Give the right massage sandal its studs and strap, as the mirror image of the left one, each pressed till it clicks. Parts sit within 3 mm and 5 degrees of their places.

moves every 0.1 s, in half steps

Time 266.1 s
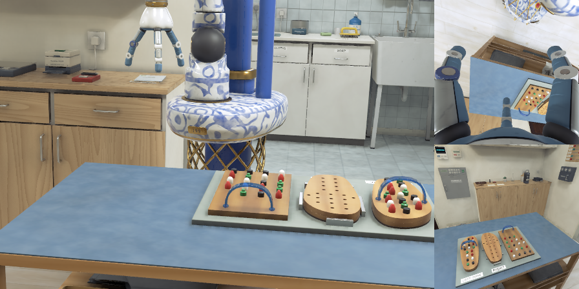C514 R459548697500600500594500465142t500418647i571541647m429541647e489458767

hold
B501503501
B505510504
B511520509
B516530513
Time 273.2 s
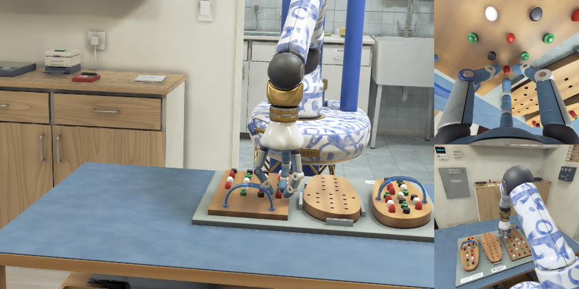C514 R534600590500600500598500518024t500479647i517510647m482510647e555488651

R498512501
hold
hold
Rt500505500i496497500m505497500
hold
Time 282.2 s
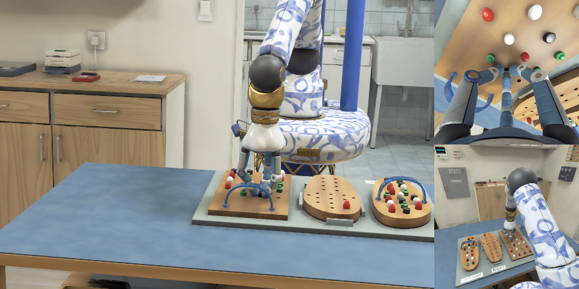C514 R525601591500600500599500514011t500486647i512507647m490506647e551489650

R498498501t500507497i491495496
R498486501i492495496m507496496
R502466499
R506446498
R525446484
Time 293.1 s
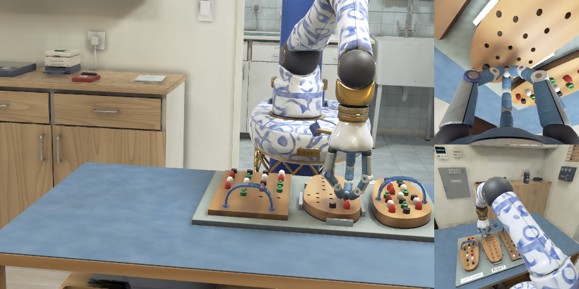C514 R567596575500600500597500525009t500487646i511506646m489506646e571495646

R500512500
R500512500
R500510500
hold
hold
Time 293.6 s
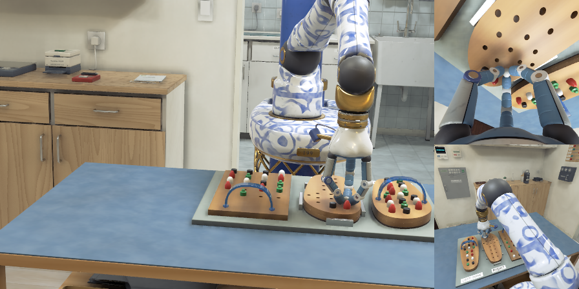C514 R567599575500600500597500524009t500487646i512506646m489506646e571496646

hold
Rt500503499i497498499m504499499
Rt500500499i499500500m501500500
Rt500499500i501500500m499500500
Rt500498500i501501500m498500500
Rt500498500i502501499m498501499
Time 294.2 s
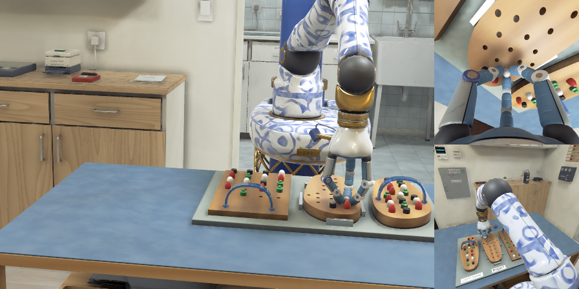C514 R567599575500600500597500524013t500485646i513507646m488507646e571496646

Rt500497500i502501500m498501500
Rt500498500i502501500
Rt500498500m497502500
R498490501i501501500
R498474501
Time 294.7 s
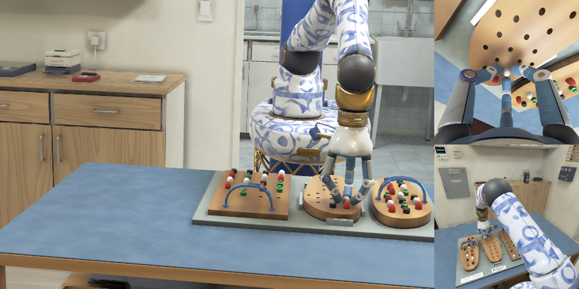C514 R567598575500600500597500525019t500482646i515508646m485509646e571496646

R482466507i501501501m499501501
R453468516
R425478526t500499501
R411490531
R405498533e462480511
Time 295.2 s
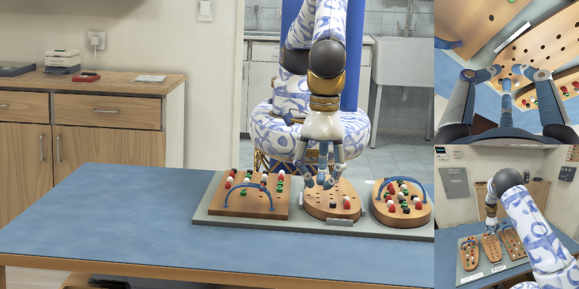C514 R551592581500600500597500525021t500481647i516509647m484509647e564489650

R402500533e464484510
R402498533
R402500533
R407500532
R414500531
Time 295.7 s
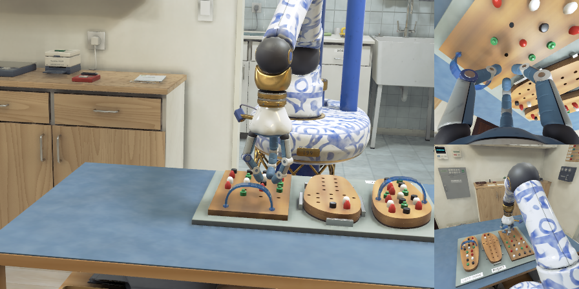C514 R526592589501600500597500524021t500481647i516509647m484509647e552486653

R427502525
R443508519
R466512513
R487514506
R498512501
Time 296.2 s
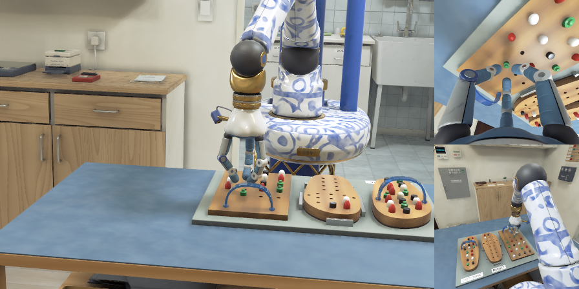C514 R516595593500600500597500524021t500481647i516509647m484509647e545486653

hold
R500502500
hold
hold
hold
R500512500
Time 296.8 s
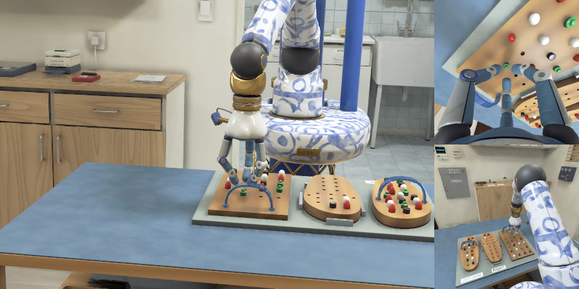C514 R516595593500600500597500524021t500481647i516509647m484509647e545487653

R500524497
R500528497
R500526500
R500518503
R500512500
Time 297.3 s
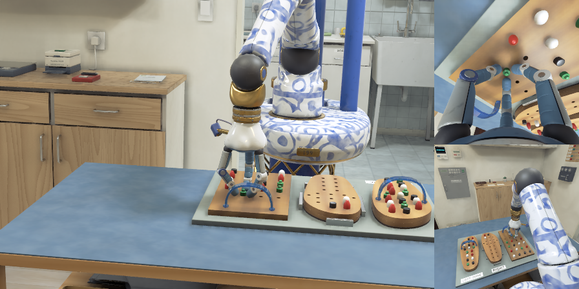C514 R516601593500600500597500525021t500481647i516509647m484509647e544489650

R500506500
hold
hold
Rt500506500i495497500m505497500
hold
Rt500506500m505497500
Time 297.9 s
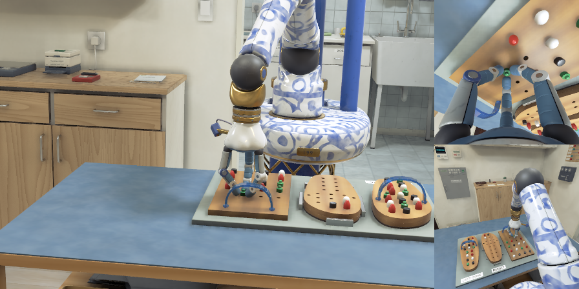C514 R515601592500600500597500524013t500486647i513507647m488507647e544490650

Rt500506500i495497500m505497500
Rt500501500i500499500m503498500
Rt500504498i495497497m505497497
Rt500507495i491495494m509495494
Rt500507496
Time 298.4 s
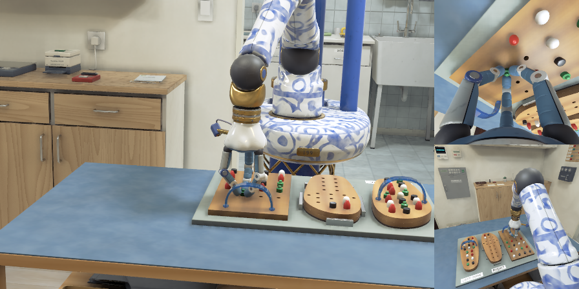C514 R515602592500600500597500524009t500488646i511507646m489506646e544490650

R501500502
R501488502i492495496e510496502
R501470502
R503450500
R519448492
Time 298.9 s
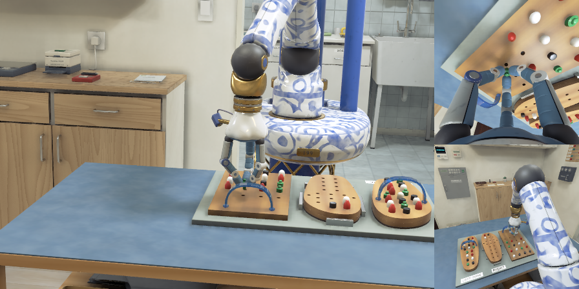C514 R516594592500600500597500524009t500488646i512506646m490506646e546487652

R548460480500496500500
R578476471500494500500
R592490466500494500500
R595496464500494500500
R597500463502494499500
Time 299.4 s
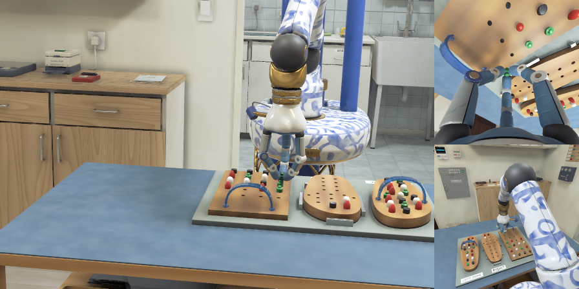C514 R537590584500600500596500529009t500488646i512506646m490506646e555486653

R597500463502494499500e547518484
R594500465500494500500e548520486
R585504470
R569508476499494498500
R544510484
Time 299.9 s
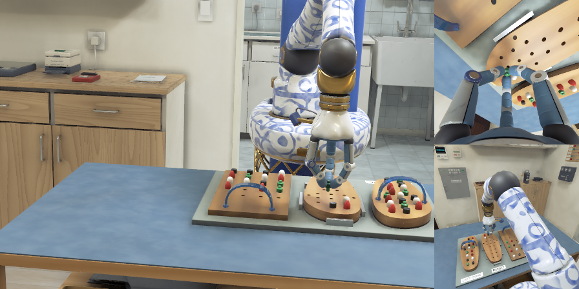C514 R559591576500600500594500534009t500488646i512506646m490506646e566491649

R519512492
R504512499
R500508500
hold
R500500500
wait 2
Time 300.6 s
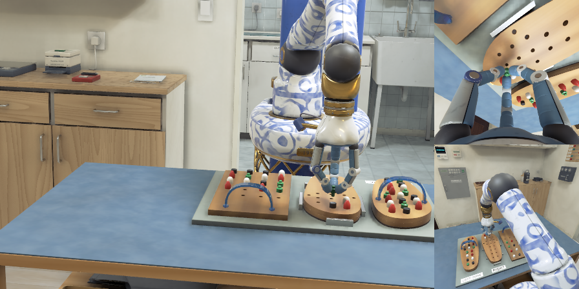C514 R560593576500600500594500534009t500488646i512506646m490506646e566493648

R498508501
R498516501
R498518501
R500514500
R500514500
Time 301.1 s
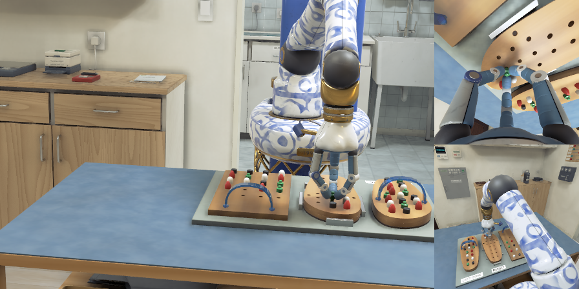C514 R560597576500600500594500534009t500488646i512506646m490506646e566494647

R500512500
R498508501
hold
hold
hold
Rt500503499i495498498m504498498
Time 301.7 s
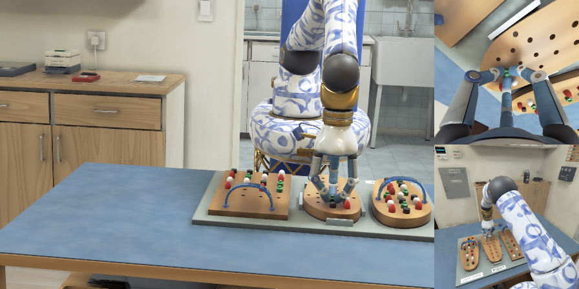C514 R560598576500600500594500534009t500488646i512506646m490506646e566495646

Rt500499500i499500500m501500500
Ri501500500m499500500
Rt500498500i502501500m499501500
Rt500498500m498501500
Rt500497500i503501500m498501500
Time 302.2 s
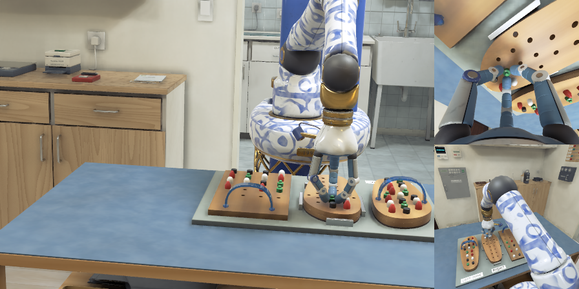C514 R560598576500600500594500534014t500485647i513508647m487507647e566495646

Rt500497500m497502500
Ri502501500
Rm498501500
Rt500499500i501501500
R500490500
R498474501m499500500
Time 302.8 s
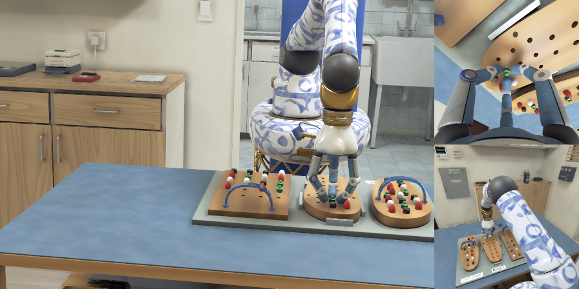C514 R560598576500600500594500534020t500482647i516509647m485509647e566494646

R479466510
R448472528
R420482542500504500500
R408492549501510502500e470468523
R405496552501516502500e470474520
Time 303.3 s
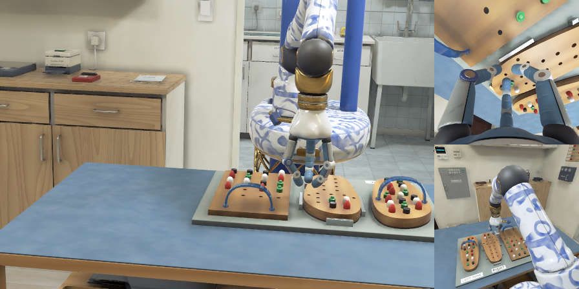C514 R545592584500600500595500531021t500482647i516509647m484509647e560487652

R406500553500520500500e464478520
R403500553500520500500e461482520
R403498553501518502500
R408500549501518502500
R412500548500520500500
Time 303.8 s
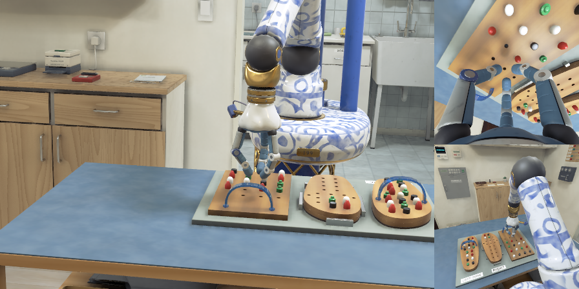C514 R521592597500600499599500514021t500482647i516509647m484509647e550482657

R423504542502520499500
R442508531501518502500
R466514518501514502500
R486514509
R497512503500502500500
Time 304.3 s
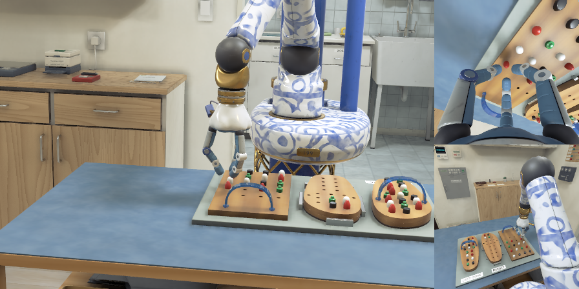C514 R507594604500600500600500500021t500481647i516509647m484509647e544482658

R502506499
R502502499
hold
R500500500
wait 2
R500512500
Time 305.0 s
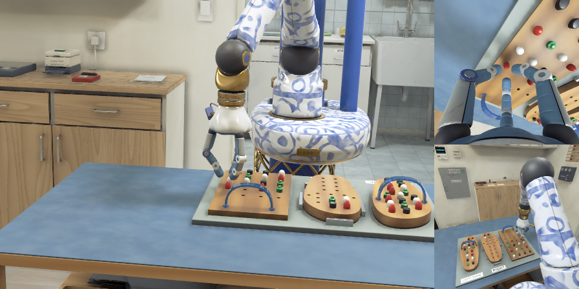C514 R508595604500600500600500500021t500481647i516509647m484509647e544482657

R499524498
R499530498
R500526500
R500518500
R500510500
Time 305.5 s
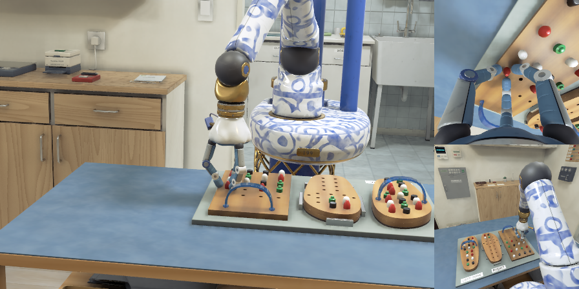C514 R507601604500600500600500500021t500481647i516509647m484509647e542485655

hold
hold
Rt500505500i496498500m504498500
hold
Rt500505500i496498500m504498500
Rt500505500i496498500m504497500
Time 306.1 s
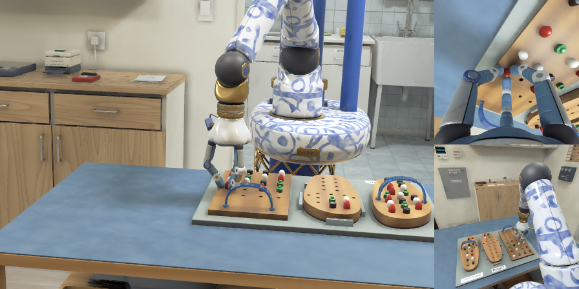C514 R507601604500600500600500500013t500486647i513508646m487507647e542485655

Rt500505500i500500501m504497500
Rt500499500m505497500
Rt500503498i496497498m504498498
R501506502t500506496i491495495m507496495
R501500502t500508496i490495495m507496495
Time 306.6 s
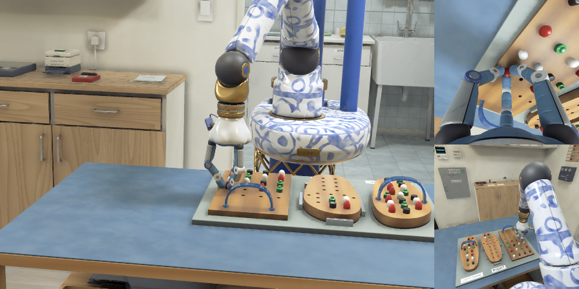C514 R507601604500600500600500500010t500487647i512507647m490506647e542485655

R501486502
R502466499i492495496e513486510
R506446498
R525446484500496500500
R557462465500490500500
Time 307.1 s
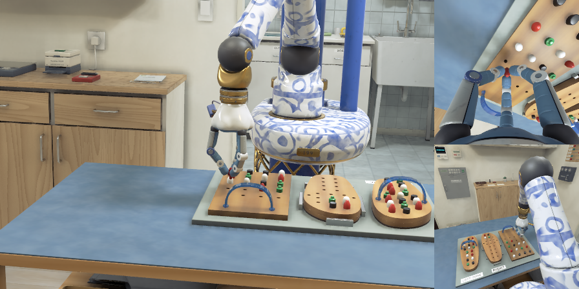C514 R510592603500600499600500501009t500488646i512507646m490506646e546481658

R581482450500486500500
R594494444500484500500
R596500443500482500500
R596500443500482500500
R596500443500484500500e542526475
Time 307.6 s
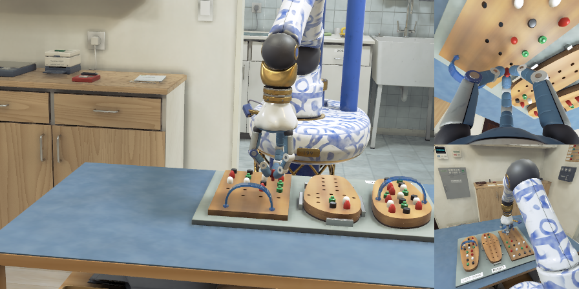C514 R533590589500600500599500516009t500488646i512507646m490506646e555484654

R593500445500484500500e542528475
R584502450499482498500e535528476
R567506459499482498500
R545512472499486498500
R521514488
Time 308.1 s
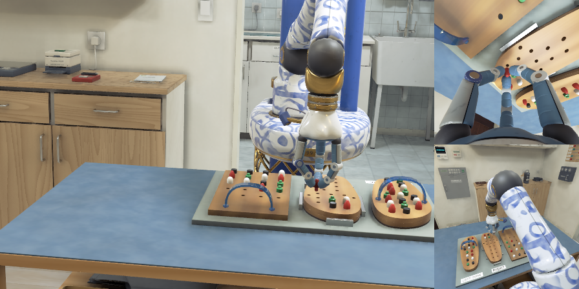C514 R553591577500600500595500530009t500488646i512507646m490506646e564491648

R503512497
R498508501
hold
hold
hold
hold
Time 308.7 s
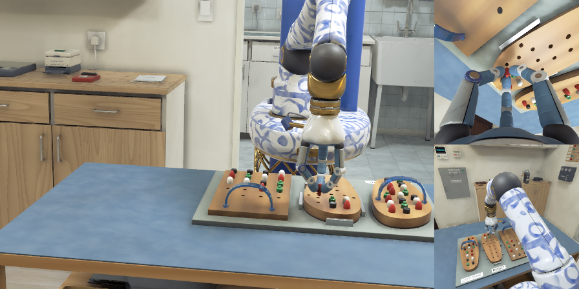C514 R553593577500600500595500531009t500488646i512507646m490506646e564492648

R498508501
R498516501
R498518501
R500514500
R500514500
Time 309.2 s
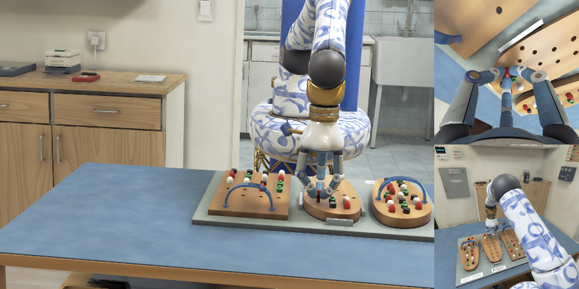C514 R553597577500600500595500531009t500488646i512507646m490506646e563493647

R500512500
R500508500
hold
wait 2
Rt500503499i496497498m504498498
Rt500499500i499500500m501500500
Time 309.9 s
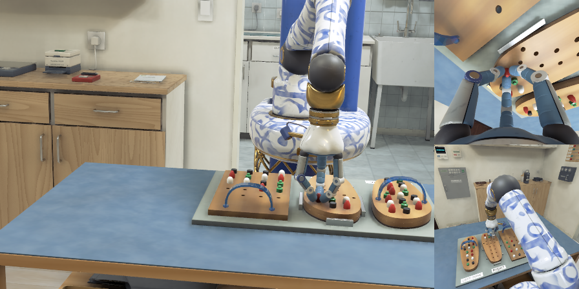C514 R553598577500600500595500531009t500488646i512507646m490506646e563494646

Ri501501500m499500500
Rt500499500i501501500m498501500
Rt500498500i502501500
Rt500497500i502501500m498502500
Rt500496500i503501500m496502500
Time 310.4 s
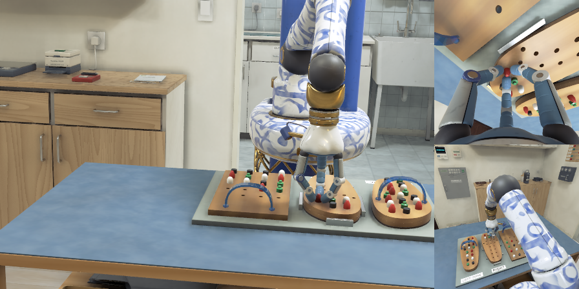C514 R553598577500600500595500531015t500485647i514508647m487507647e563494646

Ri502501500
hold
Rm499501500
R498490501
R498474501
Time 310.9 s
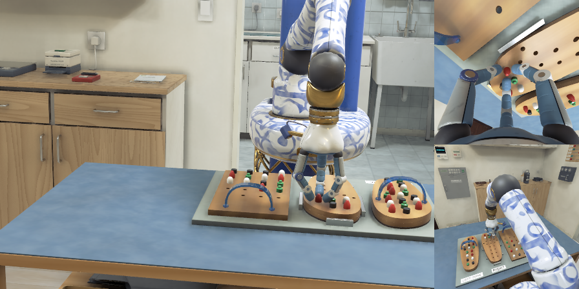C514 R553597577500600500595500531021t500482647i516509647m484509647e563494646

R482466516
R456470540
R434482561500506500500
R426492571500516500500
R425498572503522500500e479466531
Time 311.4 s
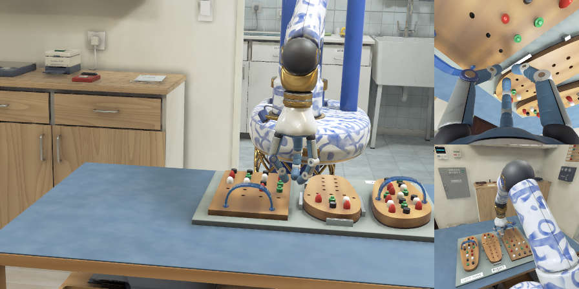C514 R539592590500600499597500524021t500482647i516509647m484509647e558484654

R426498571503524500500
R438502557501526502500
R452510543500526500500
R472514526502520499500
R488514513
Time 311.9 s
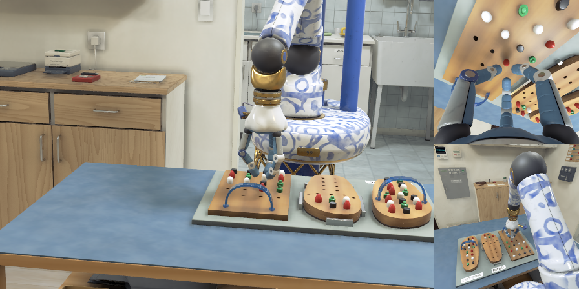C514 R526594601501600500600499504021t500482647i516509647m484509647e553479659

R497512503501502502500
hold
R502502499
hold
hold
R500500500
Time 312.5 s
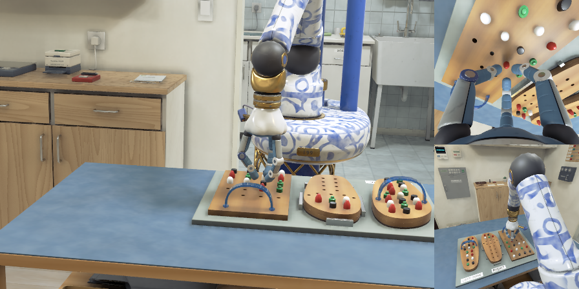C514 R526595602500600500600500504021t500482647i516509647m484509647e553480658

hold
R500506500
R500518500
R498526501
R498528501
R498522501
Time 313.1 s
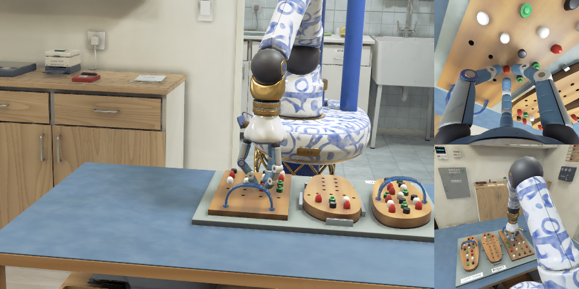C514 R526600602500600500600500504021t500482647i516509647m484509647e553482656

R500514500
R500508500
hold
Rt500499500
hold
Rm499500500
Rt500504500i496498500m504498500
hold
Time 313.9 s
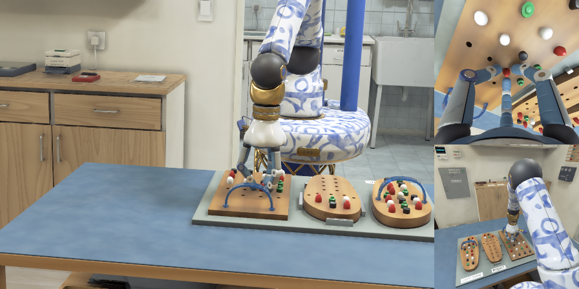C514 R526601602500600500600500504020t500482646i516509646m485509646e552483655

Rt500505500i496498500m504498500
Rt500504500i496498500m504498500
Rt500504500i496498500m504498500
Rt500499500i501500500m502499500
Rt500503499i496498498m504498498
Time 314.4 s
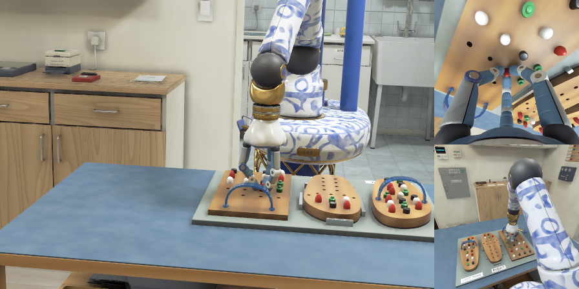C514 R526601602500600500600500504011t500486647i512507647m489507647e552483655

Rt500506496i492495495m508495495
R500498500t500507497
R501488502
R501470502m506496496
R503454500
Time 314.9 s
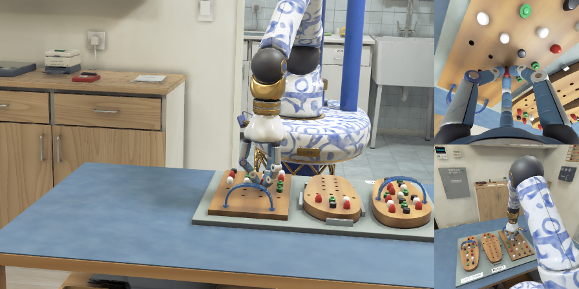C514 R526597602500600500600500504009t500487646i512506646m490506646e553482656

R518450490500498500500
R546458477500494500500
R571474466500490500500e538500499
R584488460500488500500e543510489
R590498458502488499500
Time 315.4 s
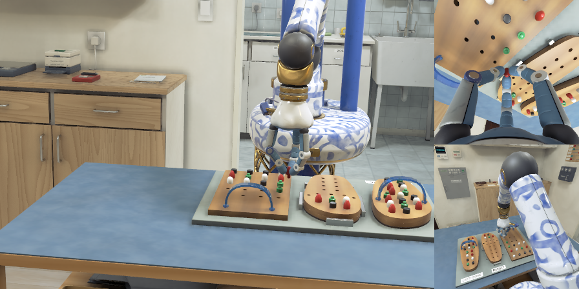C514 R542590594500600500599500511009t500487646i511507646m490506646e560480658

R593502458500488500500
R590500458500488500500
R590500461499488498500
R580502464499490498500
R564508470500490500500
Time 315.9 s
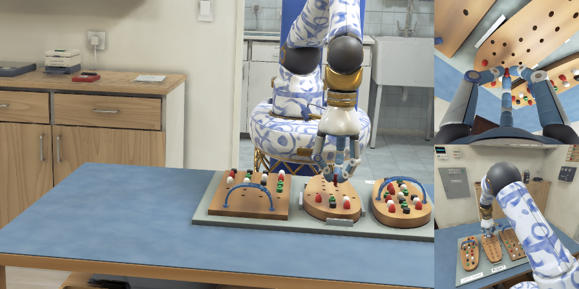C514 R564590584500600500598500521009t500487646i511507646m490506646e569485654

R541512481500492500500
R519514492499494498500
R503510497499498498500
R497506500
R500504500
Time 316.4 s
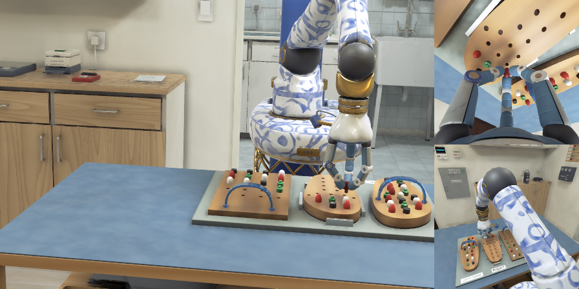C514 R568593582500600500597500524009t500487646i511507646m490506646e571488652

hold
R500500500
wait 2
R498508501
R497516503
R498518501
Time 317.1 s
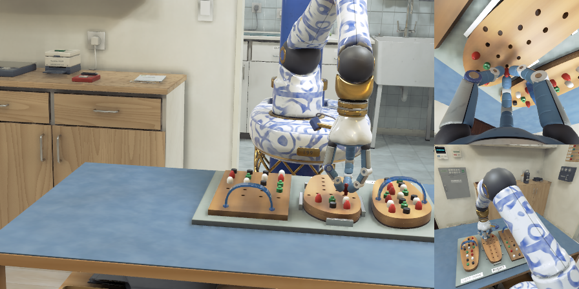C514 R568595582500600500597500524009t500487646i511507646m490506646e571489651

R500514500e507508496
R500514500
R500512500
R498508501
hold
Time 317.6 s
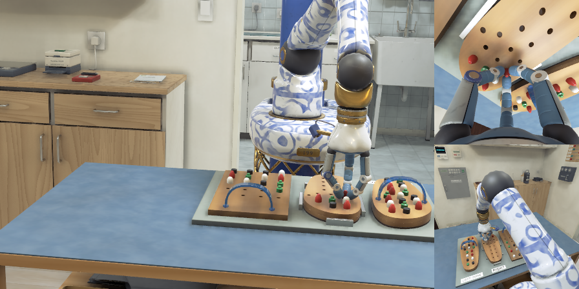C514 R568598582500600500597500524009t500487646i511507646m490506646e572491650

hold
hold
Rt500503498i496498498m503498498
Rt500499500i500499500m501500500
Ri501500500m499500500
Rt500498500i502501500m499501500
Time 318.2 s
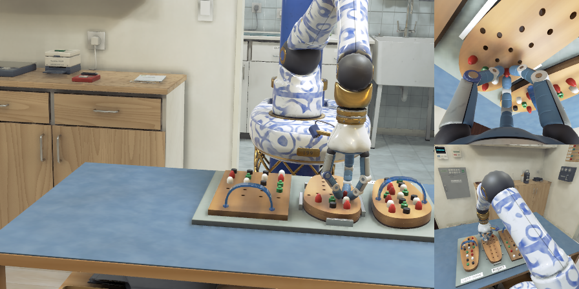C514 R568598582500600500597500524012t500486646i512507646m489507646e572491650

Rt500498500i502501500m498501500
Rt500497500i502501500m497501500
Rt500497500i502501500m497501500
hold
Rm498501500
Rt500499500i501501500
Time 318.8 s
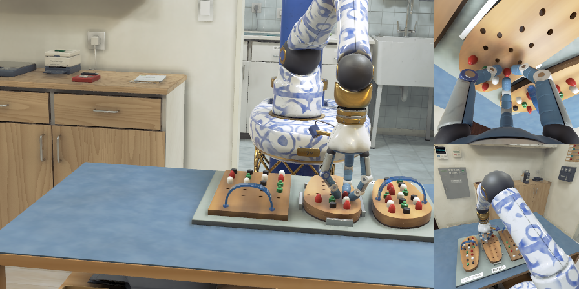C514 R568598582500600500597500524019t500482646i515509646m485509646e572491650

R500490500
R498472501
R480464514
R450472537
R424482556
